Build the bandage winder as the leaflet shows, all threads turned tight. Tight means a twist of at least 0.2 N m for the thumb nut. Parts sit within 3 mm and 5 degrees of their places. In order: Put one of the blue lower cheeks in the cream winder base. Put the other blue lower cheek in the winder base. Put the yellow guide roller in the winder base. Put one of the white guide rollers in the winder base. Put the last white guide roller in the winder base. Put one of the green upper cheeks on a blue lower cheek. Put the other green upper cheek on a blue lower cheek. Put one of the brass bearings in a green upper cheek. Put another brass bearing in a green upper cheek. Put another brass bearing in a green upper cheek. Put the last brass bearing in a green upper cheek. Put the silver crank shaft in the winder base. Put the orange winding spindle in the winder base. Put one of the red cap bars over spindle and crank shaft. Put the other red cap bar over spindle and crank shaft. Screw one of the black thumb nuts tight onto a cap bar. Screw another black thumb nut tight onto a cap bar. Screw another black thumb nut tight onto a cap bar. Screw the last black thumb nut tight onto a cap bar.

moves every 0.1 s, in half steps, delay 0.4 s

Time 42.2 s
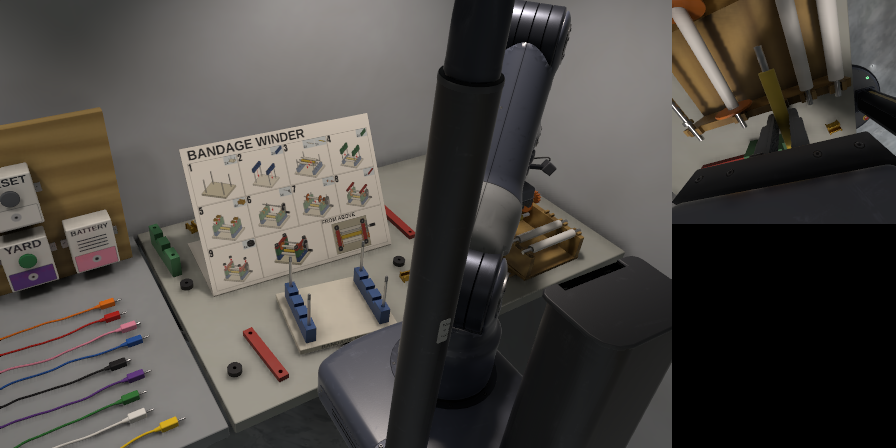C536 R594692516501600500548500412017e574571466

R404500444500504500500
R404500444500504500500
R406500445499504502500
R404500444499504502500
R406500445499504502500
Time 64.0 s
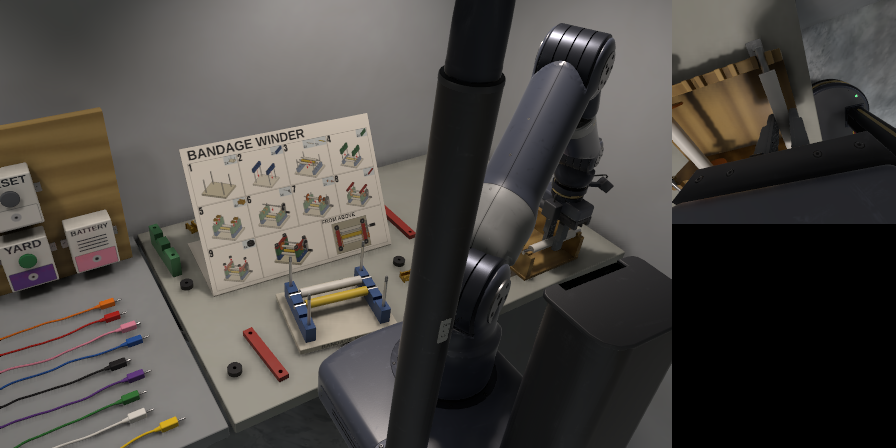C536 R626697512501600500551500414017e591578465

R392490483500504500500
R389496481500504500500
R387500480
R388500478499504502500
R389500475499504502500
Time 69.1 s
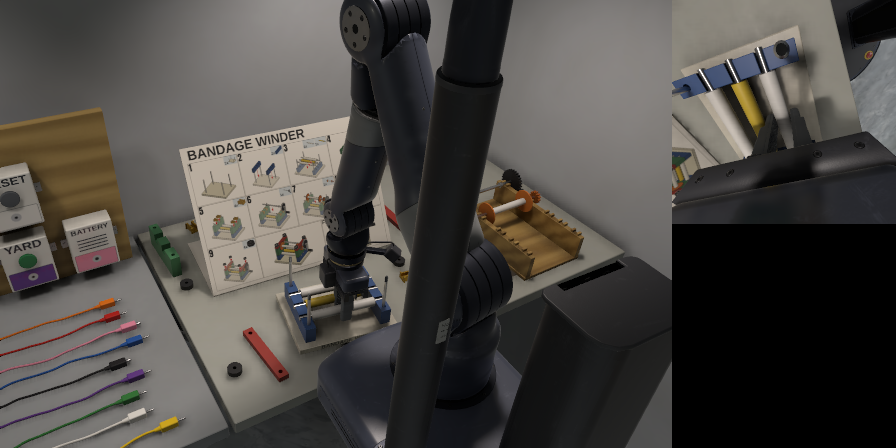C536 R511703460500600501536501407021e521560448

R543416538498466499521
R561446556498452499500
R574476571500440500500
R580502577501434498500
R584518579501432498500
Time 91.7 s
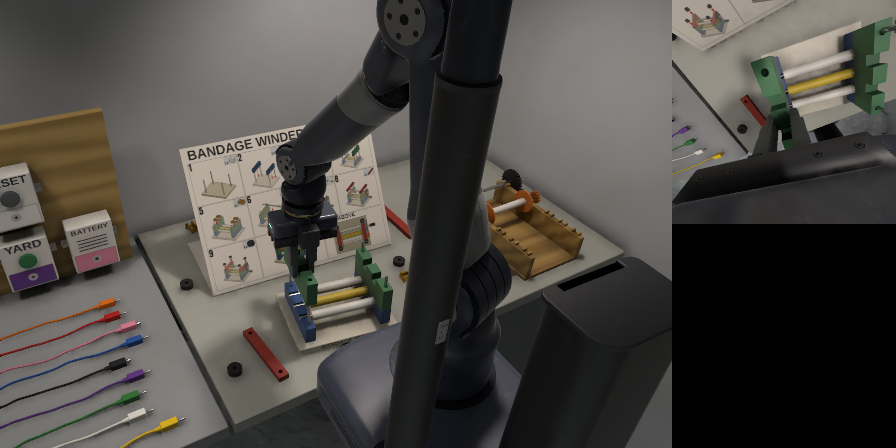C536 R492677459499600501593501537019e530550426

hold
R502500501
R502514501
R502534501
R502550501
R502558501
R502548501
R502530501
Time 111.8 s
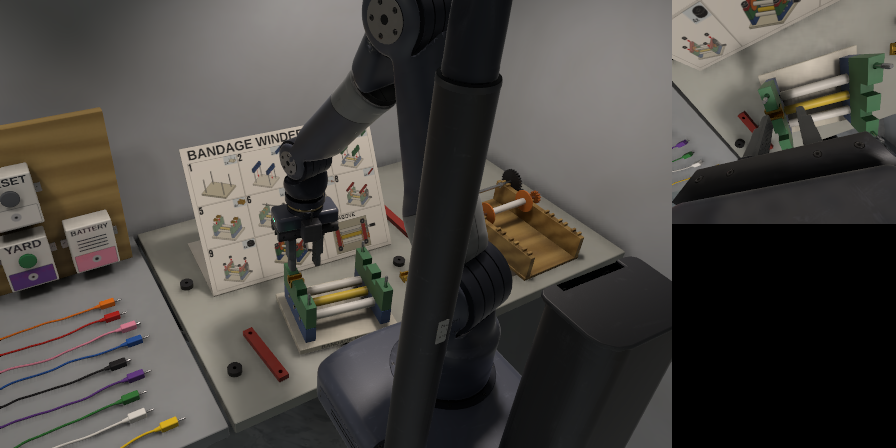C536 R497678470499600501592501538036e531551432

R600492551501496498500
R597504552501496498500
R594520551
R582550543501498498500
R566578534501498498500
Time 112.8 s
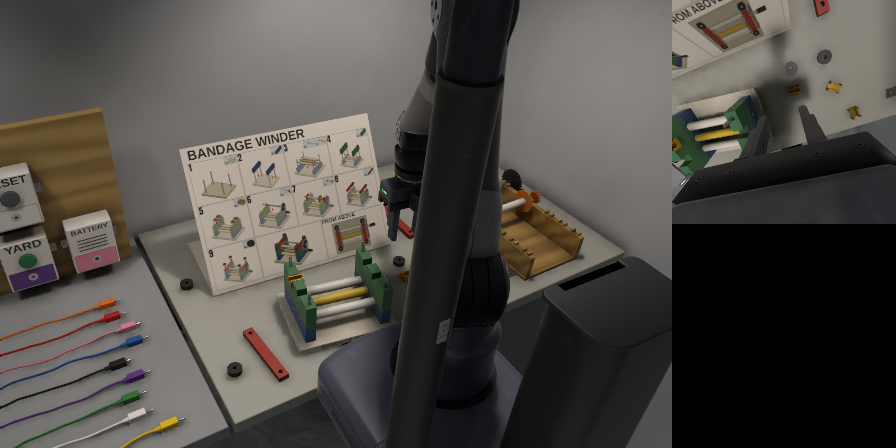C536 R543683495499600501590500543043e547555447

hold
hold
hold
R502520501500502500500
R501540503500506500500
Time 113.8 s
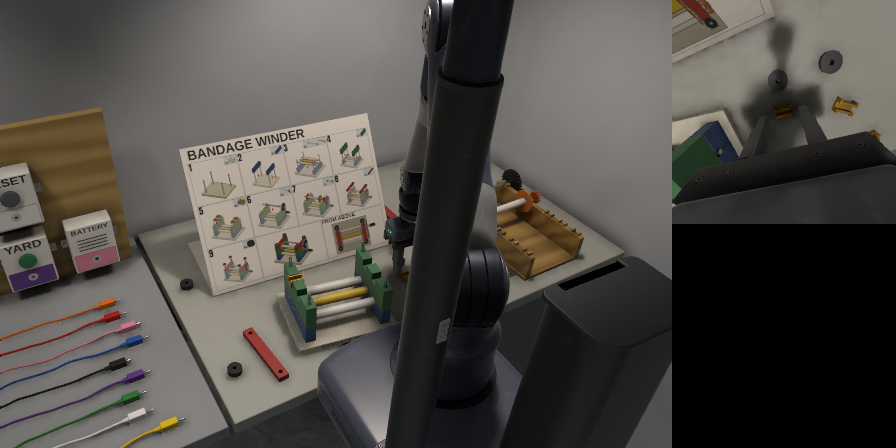C536 R547707497500600501591500541043e547569470

R501498498500500500460
R501498498500500500460
R501498498500500500462
hold
hold
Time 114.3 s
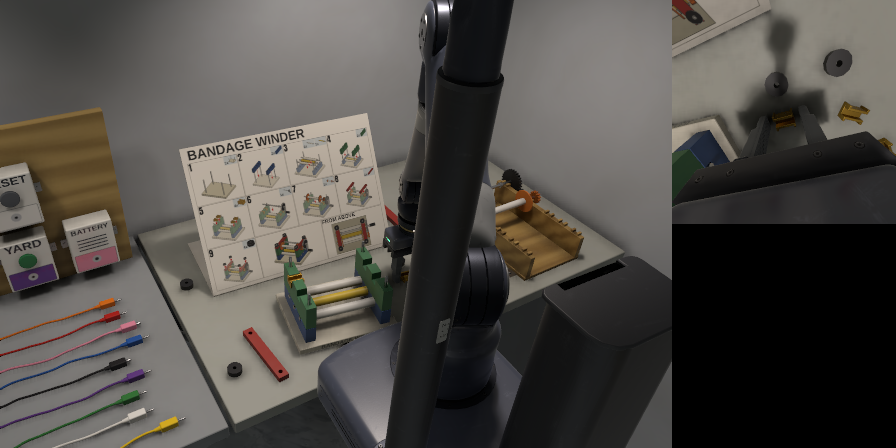C536 R547711497500600501591500541043e547572472

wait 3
R498480499
R495456496
R484428487
R467410475500502500500
R451410462500504500500
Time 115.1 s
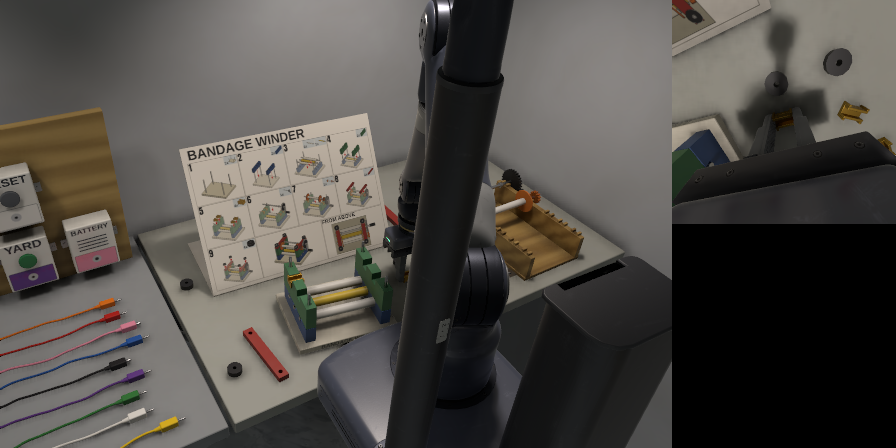C536 R547710497500600501591500541026e547570471

R438418452500504500500
R431432447499504502500
R431448447499504502500
R447480460497504501500
R467510475
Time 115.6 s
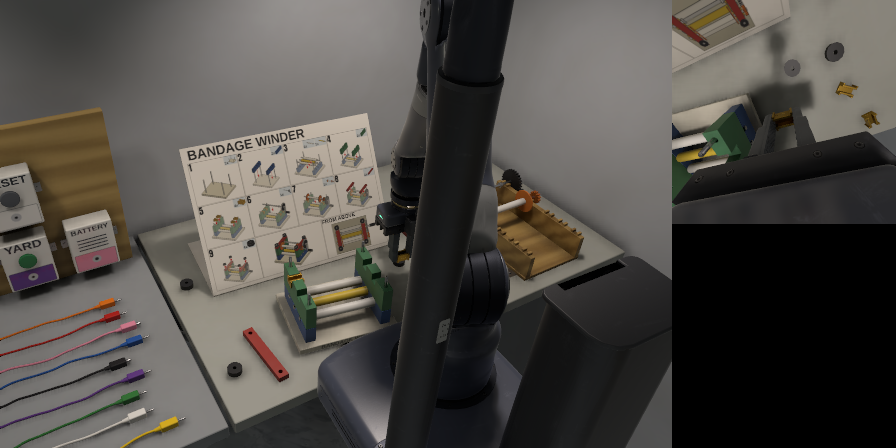C536 R538689490501600501592499539026e543555448

R485516489
hold
hold
hold
R501512498
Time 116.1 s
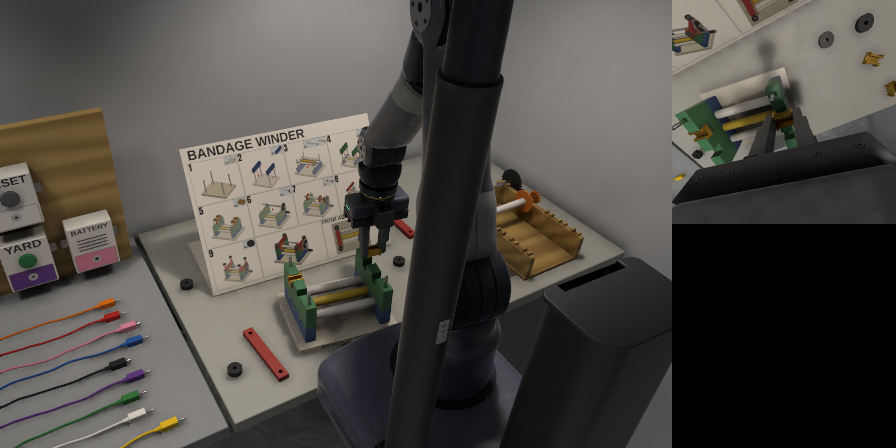C536 R525682480500600501593500536026e539552439

R501524498
R503518499
R503506499
hold
hold
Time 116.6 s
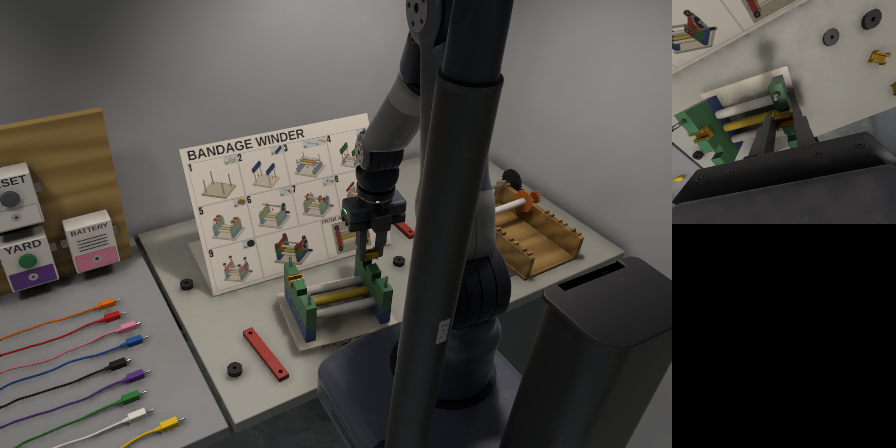C536 R524685480500600500593500536026e538553442

R500506500
R500512500
R501514498
R501514498
hold
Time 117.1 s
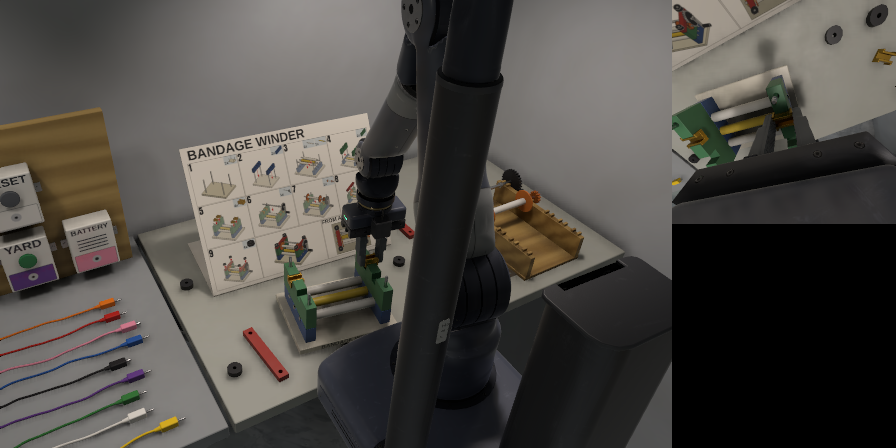C536 R524687480500600501593500537026e537554443

hold
R502504501500500500510
hold
hold
R501498498
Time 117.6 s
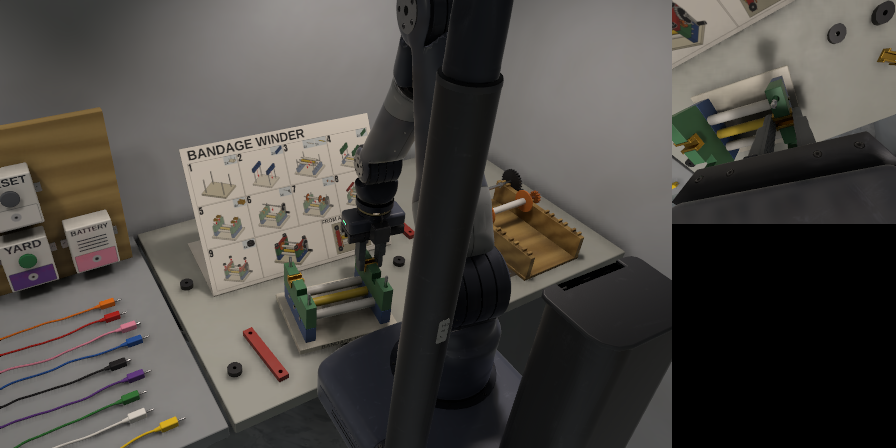C536 R524689480500600501593500537026e536555445

hold
hold
hold
R500482500
R506464502500502500500
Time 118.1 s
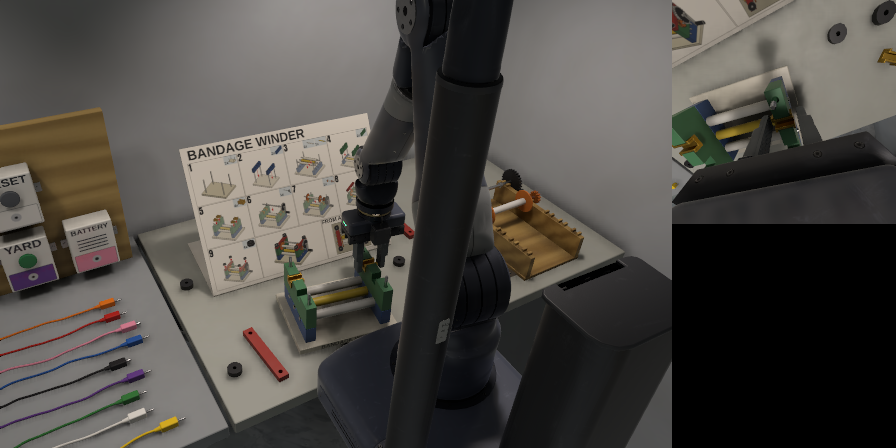C536 R524690480500600501593500537036e536555446

R529456514500510500500
R557460529500518500507
R579480540500526500500
R590502545500530500500
R593516546500532500500
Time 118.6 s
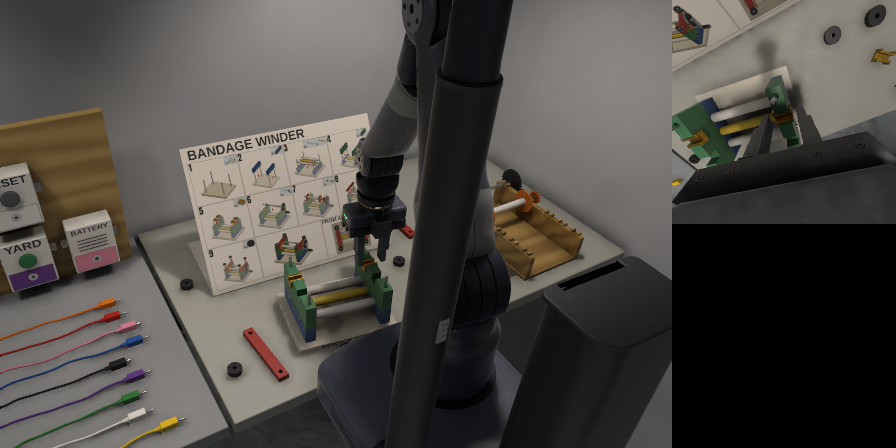C536 R526684481500600501594500534036e540553440

R595524547500532500500
R593532546501532498500
R588538544501530498500
R576552536501526498500
R562564528501522498500
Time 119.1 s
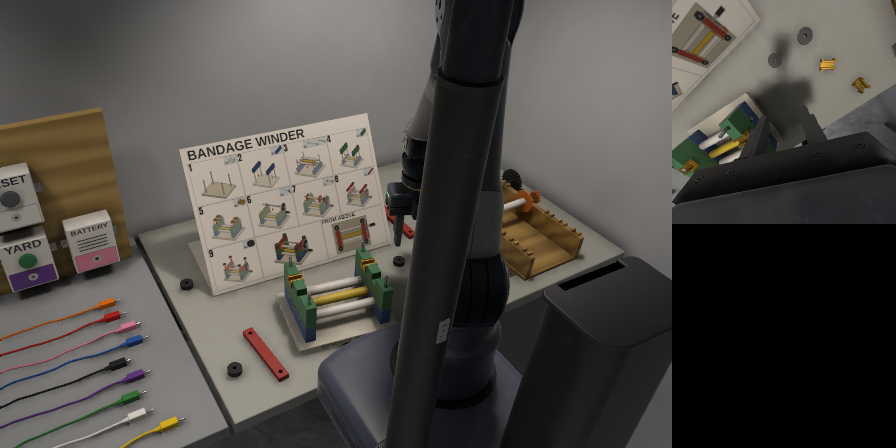C536 R550684493499600501600501507043e550555447

R538558518
R517544507500504500500
R504524502
hold
R500500500501500498500
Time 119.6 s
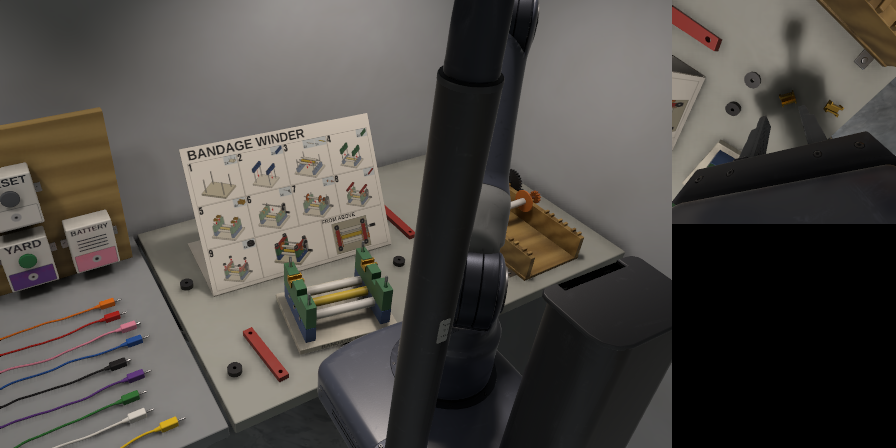C536 R568698502500600501599500485043e560565463

hold
hold
hold
hold
R499498497
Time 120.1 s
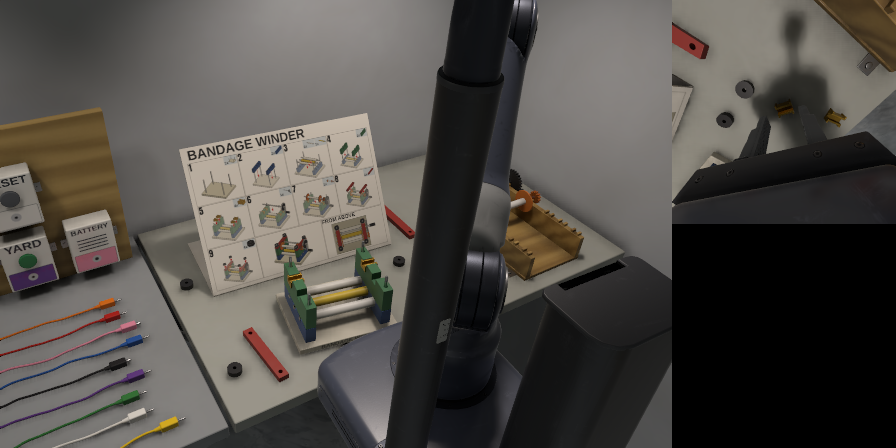C536 R569701502500600501599500485043e561567466

hold
hold
R498500499
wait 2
R501520498500496500500
R503538499500492500500
R503546499
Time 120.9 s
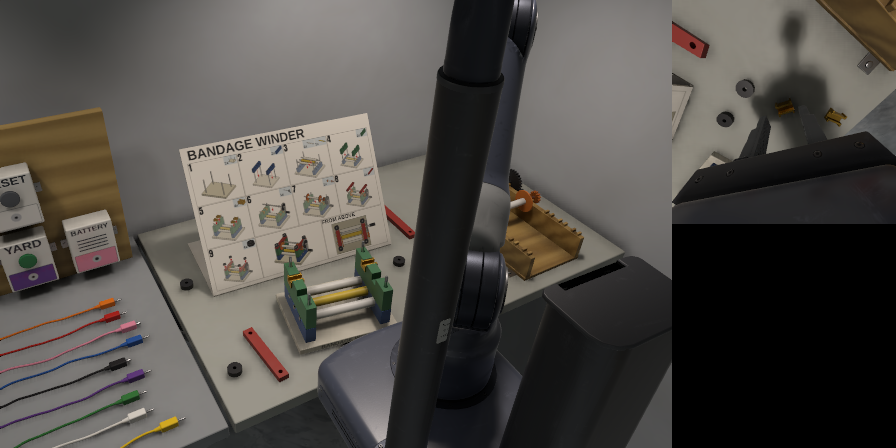C536 R568701502500600501599500485043e561567466

R501540498500498500500
R499524497500498500500
hold
hold
R501498498500500500460
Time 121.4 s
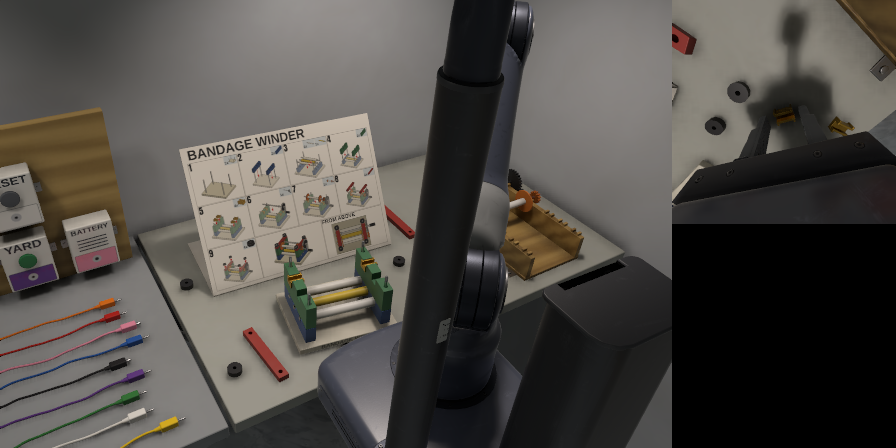C536 R569709502500600500599500488043e562571471

R501500498500500500460
R500500500500500500460
hold
hold
hold
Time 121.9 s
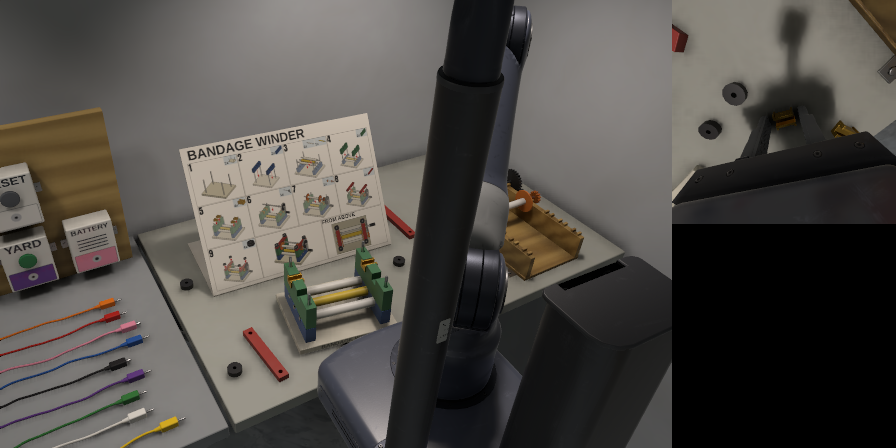C536 R569711502500600500599500489036e563573473

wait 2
R494484493500498500500
R486468487500496500500
R468454473500488500500
R450446459500482500500
R438444447500478500500
R433444443500478500500
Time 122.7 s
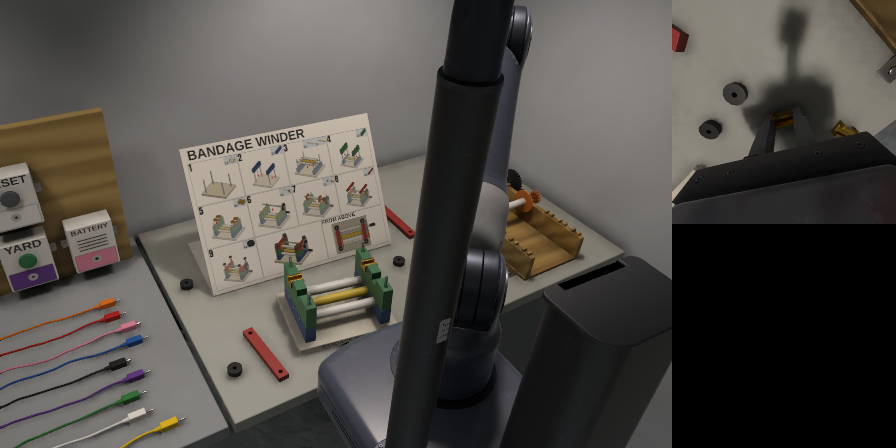C536 R568710502500600500599500490026e562573472

R429444442499476502500
R428446444499476502500
R430448444499476502500
R430450444500476500500
R431460443500476500500
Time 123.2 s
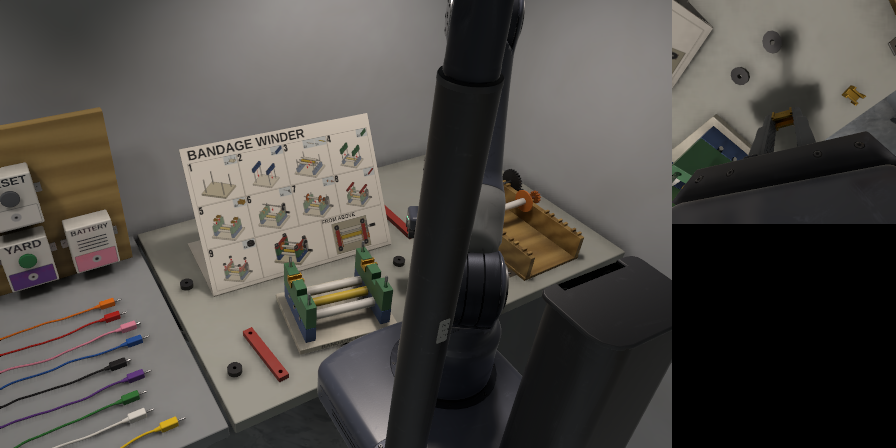C536 R553694489501600501600499508026e550557453

R436472447499478502500
R453494463499484502500
R474514480499492502500
R489516491497496501500
hold
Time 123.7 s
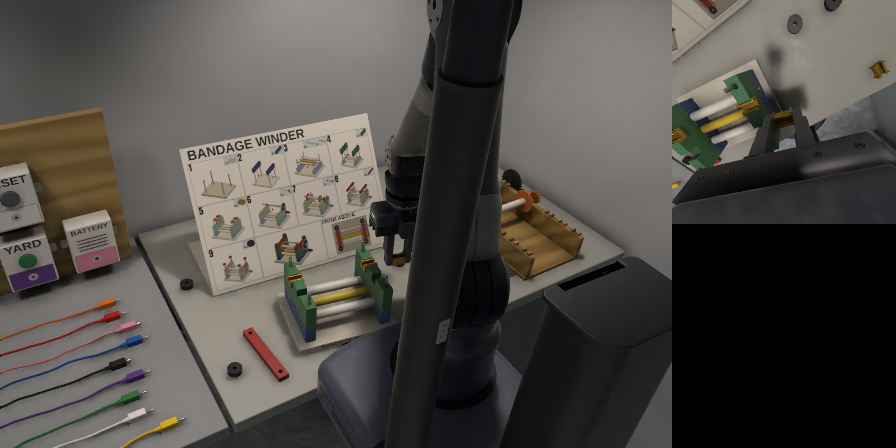C536 R533682473501600501595499531026e543550432

hold
hold
hold
hold
R501500503
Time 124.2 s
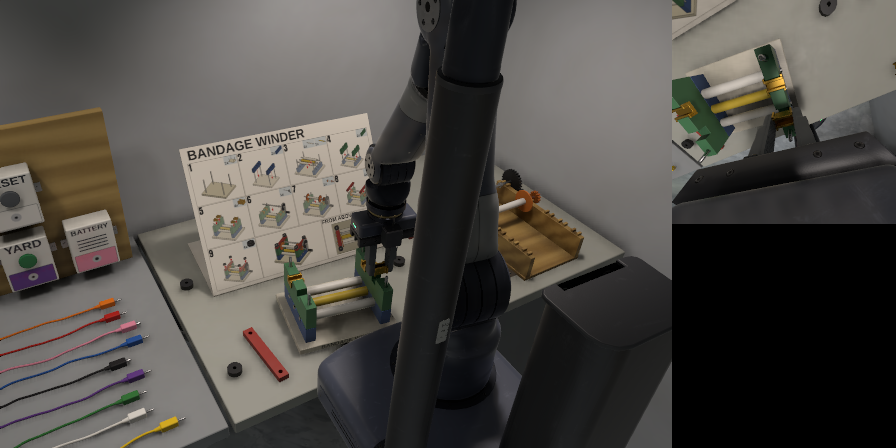C536 R528683469500600500593500536026e541550433

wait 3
R501512498
R501522498
R501516498
hold
hold
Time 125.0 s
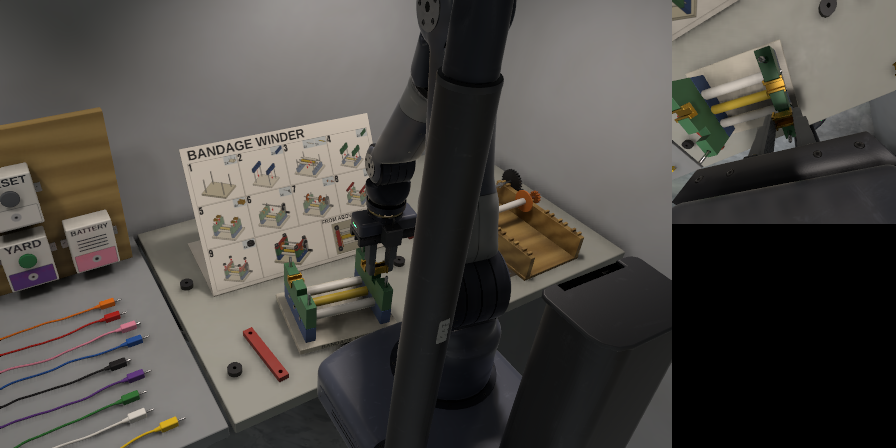C536 R528684469500600500593500536026e541551434

hold
R502506501
R502514501
R500516500
R500514500
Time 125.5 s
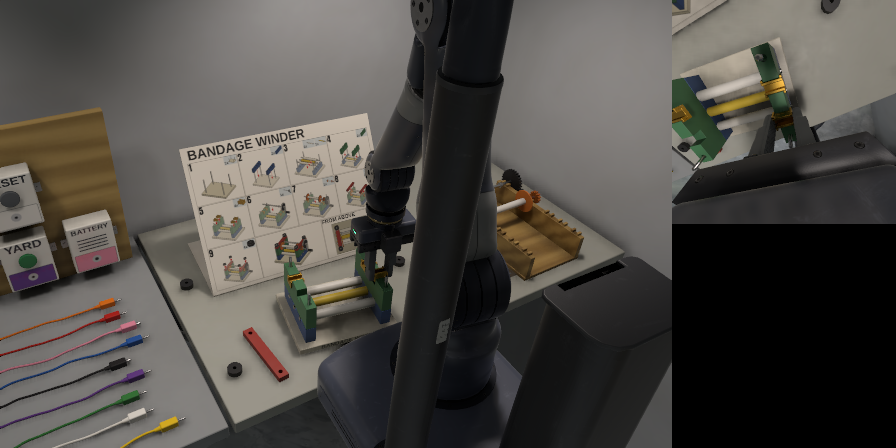C536 R528687469500600500593500536026e540551437

R501508498
hold
hold
R503504499500500500510
hold
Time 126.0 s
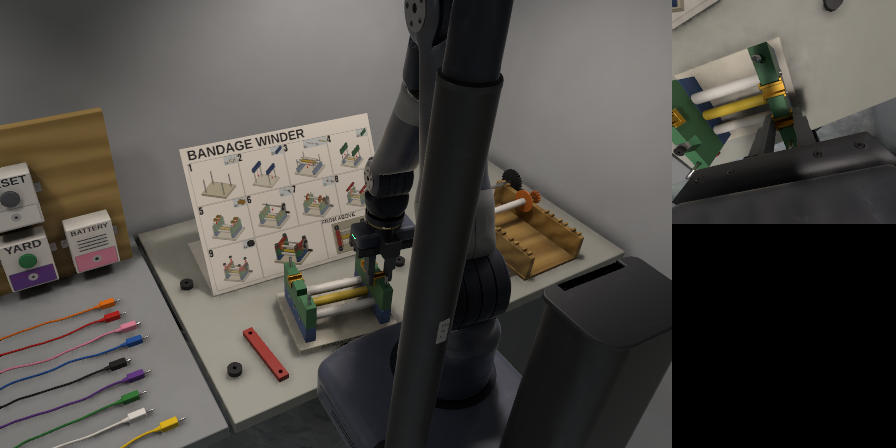C536 R528690469500600500593500536026e538553441

hold
R500498500
hold
hold
hold
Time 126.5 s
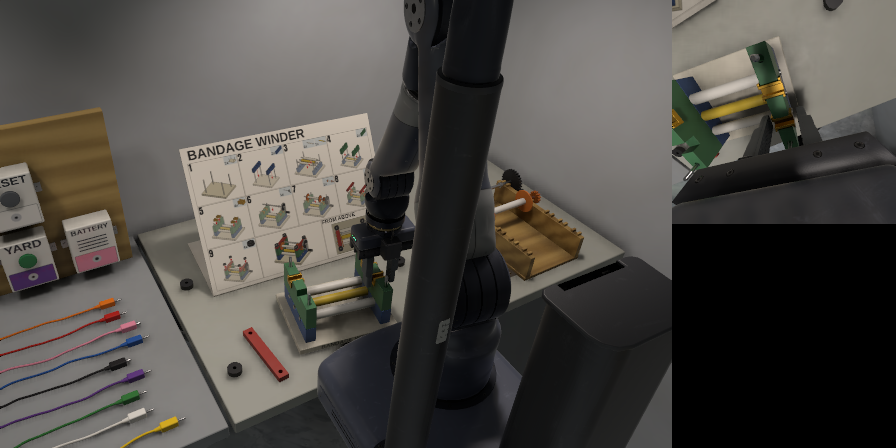C536 R528690469500600501593500536036e538553441

R500480500
R508460501500504500500
R539460510500522500500
R574474525500544500507
R596498534500556500500
R605518534500562500500
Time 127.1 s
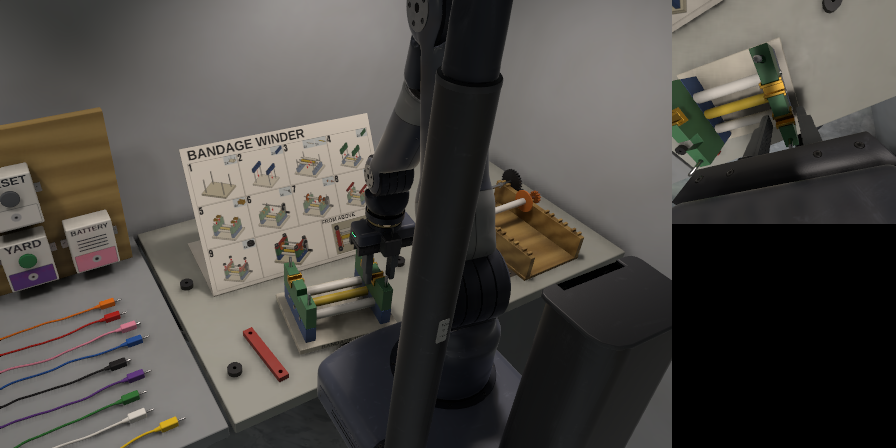C536 R528687469500600501593500536036e539552439

R607532534500564500500
R607536534501562498500
R607536534501562498500
R605538534501562498500
R603540533501562498500
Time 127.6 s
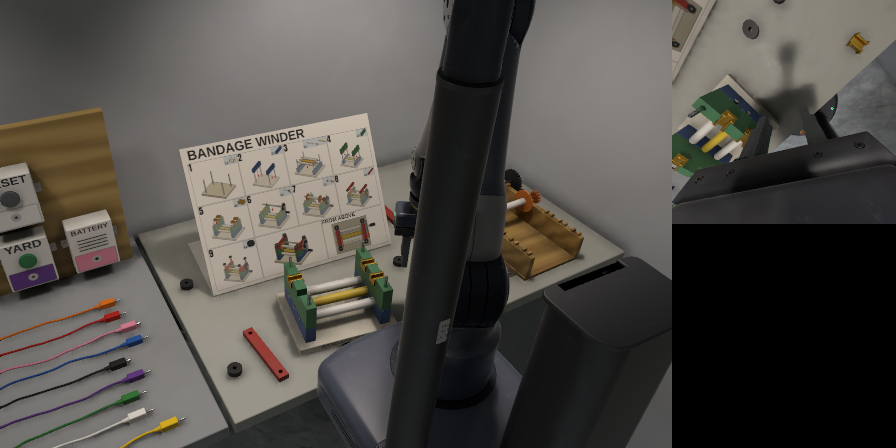C536 R553686478499600501599501485043e552552441

R594540529499556497500
R571538521498542499500
R546532515500528500500
R521518507
R506506500501504498500
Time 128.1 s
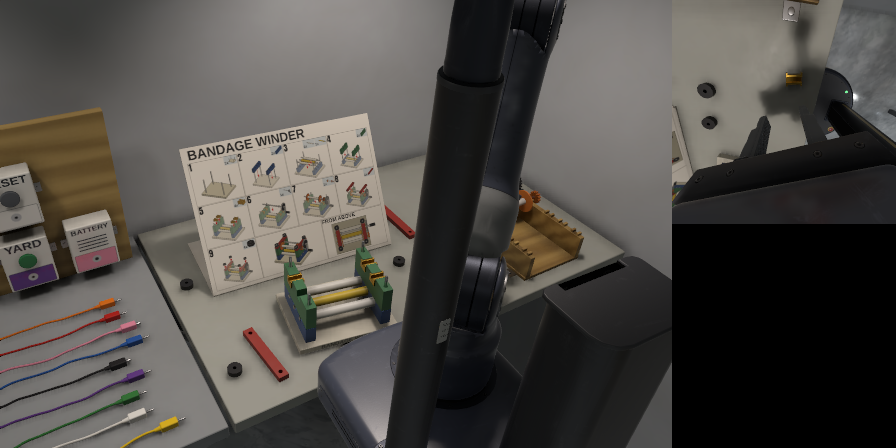C536 R581696486500600501576501435043e568561455

hold
hold
hold
hold
hold
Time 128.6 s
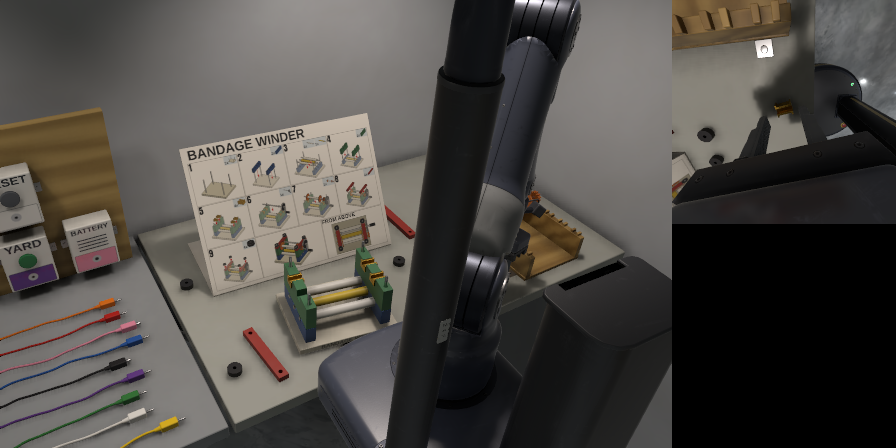C536 R587701488500600500567500426043e573565459

R498500499
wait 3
R498518499500502500500
R499538497500506500500
R499546497
R500540500
R500522500
hold
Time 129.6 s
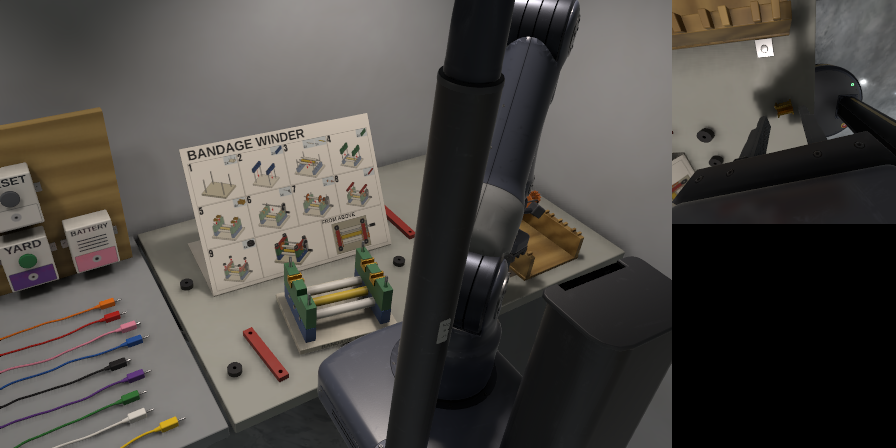C536 R587704488500600500566500425043e574567462

R499500497
R499500497500500500460
R500500500500500500460
R500498500500500500462
hold
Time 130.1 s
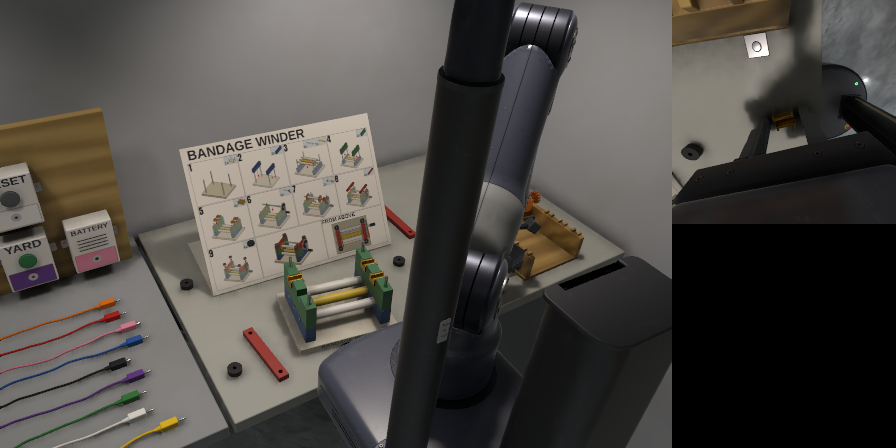C536 R587711488500600501565500424043e576572466

hold
hold
hold
hold
R498482499
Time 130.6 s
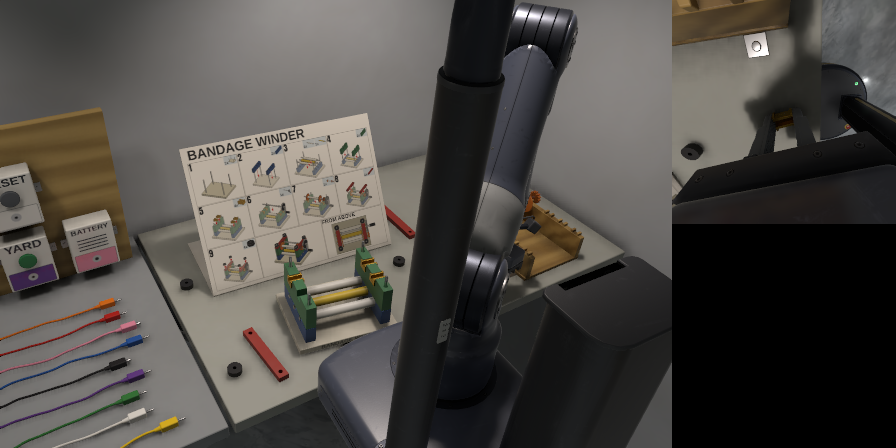C536 R587711488500600500565500424026e576572466

R493462497500498500500
R476442490500492500500
R457430484500484500500
R436432477500474500500
R418442472500468500500
R408454470500466500500
R406460467499464502500
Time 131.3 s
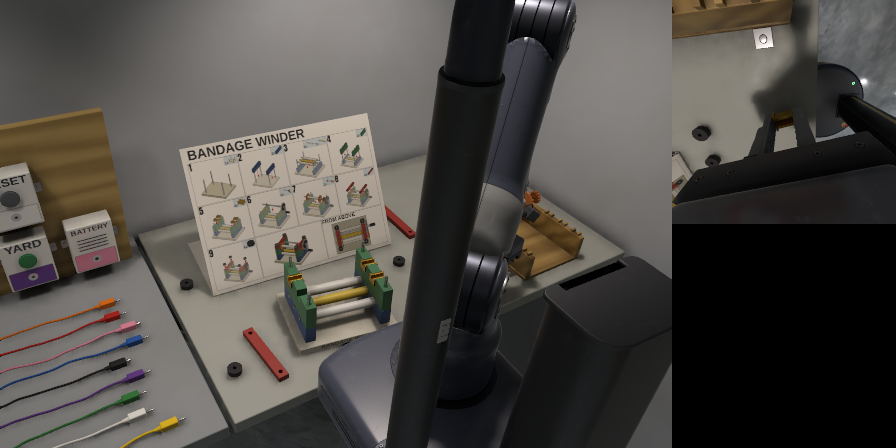C536 R582699487500600501569500428026e569563457

R406464467499464502500
R405464468499464502500
R405464468499464502500
R406466467499464502500
R404466466499464502500
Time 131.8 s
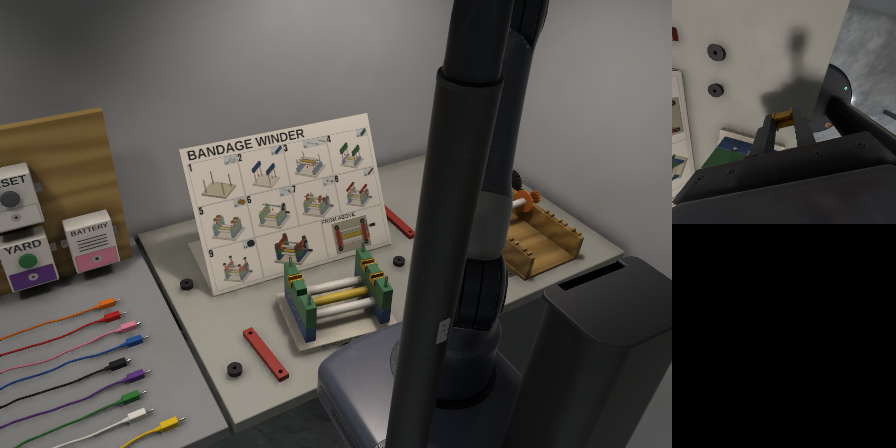C536 R558686478501600501589500454026e553552441

R403466468499462502500
R403464468499462502500
R405466468499464502500
R403466468499464502500
R400470469499462502500
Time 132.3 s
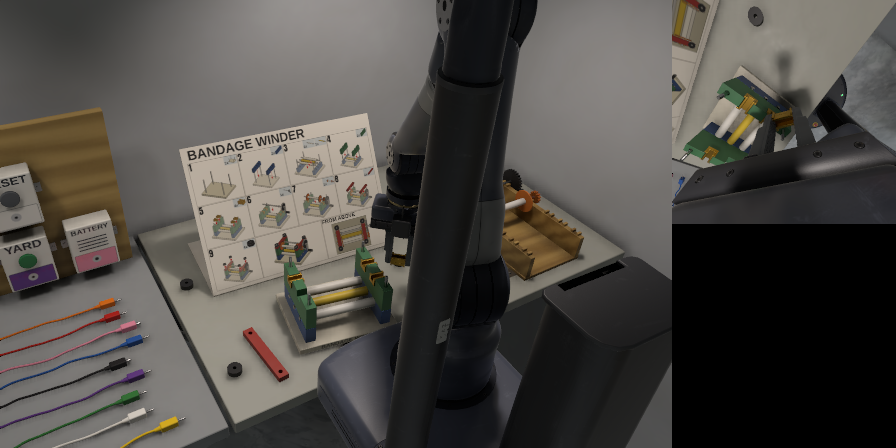C536 R534678470501600501599500483026e546549428

R400484469499462502500
R405504468499464502500
R423536476499472502500
R446564484499480502500
R471564492499488502500
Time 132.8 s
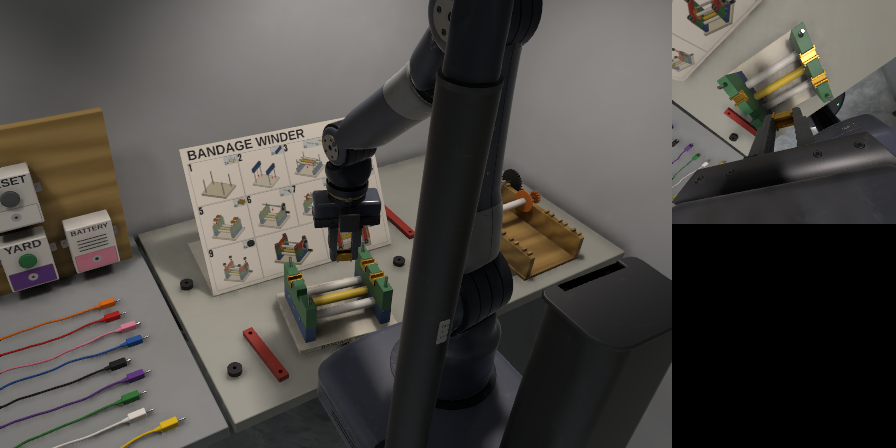C536 R505669460500600501598499521026e542547418

R488548497
R500524500
hold
hold
hold
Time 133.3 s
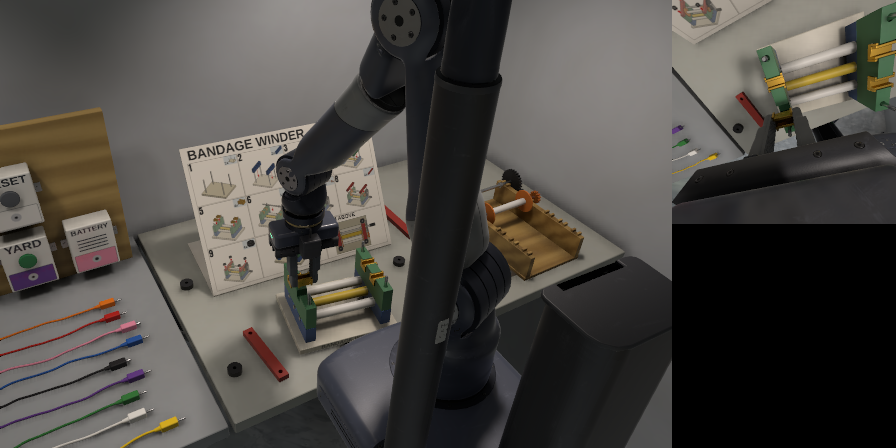C536 R493682456500600501593500537026e527551428

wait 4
R504512502
R504522502
R502516501
hold
hold
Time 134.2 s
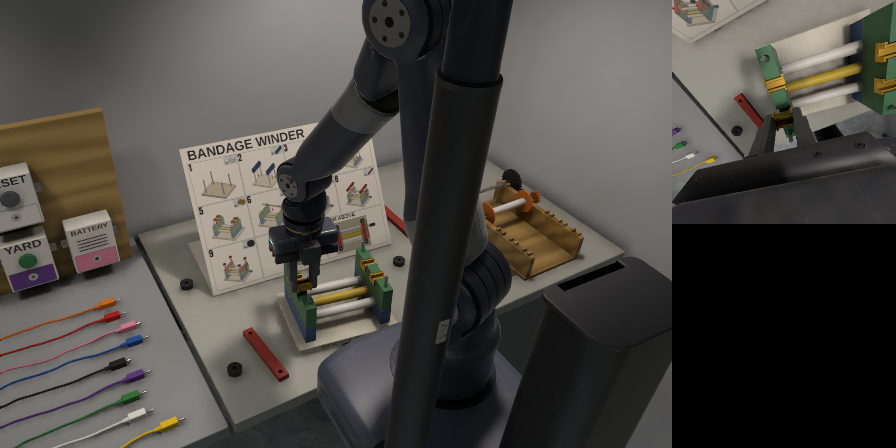C536 R493684456499600501593500537026e525552429

hold
R503506499
R503512499
R502516501
R502514501
R502508501
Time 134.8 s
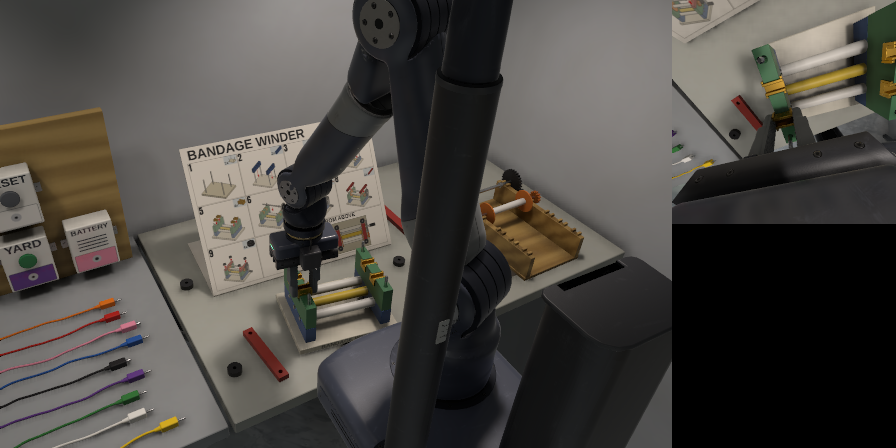C536 R493686456499600501593500537026e523553431

hold
hold
R502502501500500500510
hold
hold
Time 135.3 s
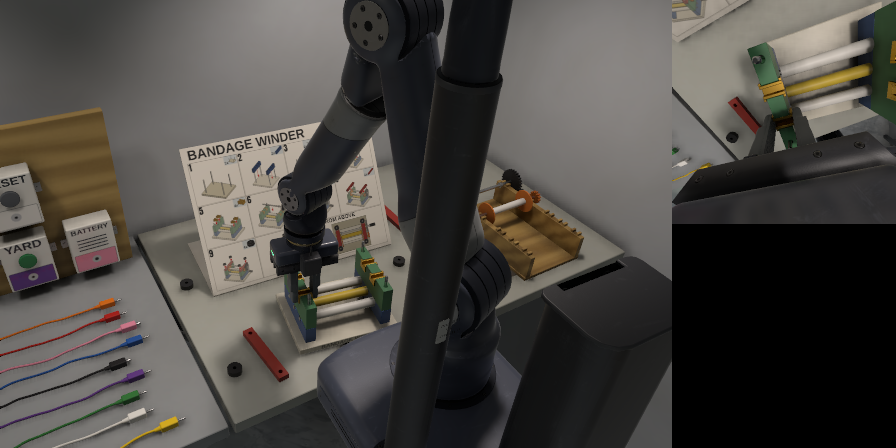C536 R493690456499600501593500537026e521555433

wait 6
R500498500
hold
hold
hold
R503480499
R504458502
